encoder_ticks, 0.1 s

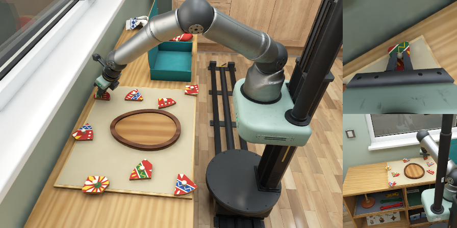R joints -31 54 -38 92 38 18 3, 713 5 40, 48 -22 -85, -42 -91 0, 15. Torso joints 452. Base. Camera 334 895 739, 6 -74 -67, -100 -9 0
1697,2657,1617,3093,2485,2247,2087,15,452,0,0,2048

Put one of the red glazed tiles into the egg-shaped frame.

1689,2646,1604,3093,2478,2263,2092,0,452,0,0,2048
